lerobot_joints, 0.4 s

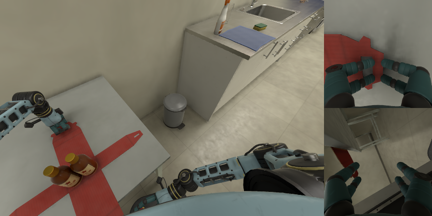R joints 20 41 -95 101 -49 25 -102, 113 54 730, -31 90 -31, -24 -39 -89, 80, tips 19 -48 131, 19 49 131, -19 48 131, -19 -48 131. L joints 69 42 -84 49 -97 72 33, 576 395 798, 2 1 -100, 90 43 3, 10, tips 18 13 109, 19 -13 110, -19 -13 110, -19 13 109. Torso joints 699. Base. Camera 126 -18 1392, 59 -16 -79, -25 -97 0
{"right_j1.pos": 19.7, "right_j2.pos": 40.6, "right_j3.pos": -94.9, "right_j4.pos": 100.6, "right_j5.pos": -49.1, "right_j6.pos": 25.3, "right_j7.pos": -101.6, "right_grip.pos": 72, "right_thumb_x.pos": 18.9, "right_thumb_y.pos": -47.7, "right_thumb_z.pos": 131.0, "right_index_x.pos": 18.6, "right_index_y.pos": 48.5, "right_index_z.pos": 130.7, "right_middle_x.pos": -18.6, "right_middle_y.pos": 48.3, "right_middle_z.pos": 130.8, "right_ring_x.pos": -18.6, "right_ring_y.pos": -48.1, "right_ring_z.pos": 130.7, "left_j1.pos": 68.7, "left_j2.pos": 42.5, "left_j3.pos": -84.0, "left_j4.pos": 49.4, "left_j5.pos": -97.3, "left_j6.pos": 71.9, "left_j7.pos": 32.6, "left_grip.pos": 9, "left_thumb_x.pos": 18.4, "left_thumb_y.pos": 13.1, "left_thumb_z.pos": 109.3, "left_index_x.pos": 18.6, "left_index_y.pos": -13.3, "left_index_z.pos": 109.8, "left_middle_x.pos": -18.6, "left_middle_y.pos": -13.4, "left_middle_z.pos": 109.9, "left_ring_x.pos": -18.6, "left_ring_y.pos": 13.0, "left_ring_z.pos": 109.5, "t1.pos": 699.1, "forward.pos": 0.0, "left.pos": 0.0, "turn_left.pos": 0.0}

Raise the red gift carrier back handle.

{"right_j1.pos": 19.6, "right_j2.pos": 40.6, "right_j3.pos": -94.9, "right_j4.pos": 100.6, "right_j5.pos": -49.1, "right_j6.pos": 25.3, "right_j7.pos": -101.8, "right_grip.pos": 72, "right_thumb_x.pos": 18.7, "right_thumb_y.pos": -47.1, "right_thumb_z.pos": 130.9, "right_index_x.pos": 18.6, "right_index_y.pos": 48.5, "right_index_z.pos": 130.8, "right_middle_x.pos": -18.6, "right_middle_y.pos": 48.2, "right_middle_z.pos": 130.8, "right_ring_x.pos": -18.6, "right_ring_y.pos": -48.2, "right_ring_z.pos": 130.7, "left_j1.pos": 73.8, "left_j2.pos": 62.6, "left_j3.pos": -85.0, "left_j4.pos": 88.9, "left_j5.pos": -112.8, "left_j6.pos": 69.5, "left_j7.pos": 55.8, "left_grip.pos": 0, "left_thumb_x.pos": 18.5, "left_thumb_y.pos": 9.1, "left_thumb_z.pos": 106.1, "left_index_x.pos": 18.6, "left_index_y.pos": -8.2, "left_index_z.pos": 104.9, "left_middle_x.pos": -18.6, "left_middle_y.pos": -7.2, "left_middle_z.pos": 105.3, "left_ring_x.pos": -18.6, "left_ring_y.pos": 7.0, "left_ring_z.pos": 105.3, "t1.pos": 699.2, "forward.pos": -0.1, "left.pos": 0.0, "turn_left.pos": 0.0}
